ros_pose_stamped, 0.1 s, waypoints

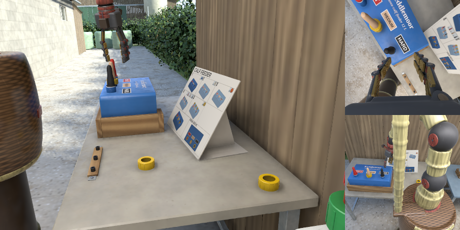R 477 269 1093, 12 19 -98, 82 -57 -1, 72. Camera 381 -933 1197, 25 92 -29, 96 -27 -4
pose: {position: {x: 0.4770, y: 0.2686, z: 1.0929}, orientation: {x: -0.882, y: -0.458, z: -0.096, w: 0.057}}
gripper: {position: 0.0720}

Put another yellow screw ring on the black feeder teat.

pose: {position: {x: 0.4817, y: 0.1758, z: 1.0524}, orientation: {x: -0.904, y: -0.404, z: -0.128, w: 0.060}}
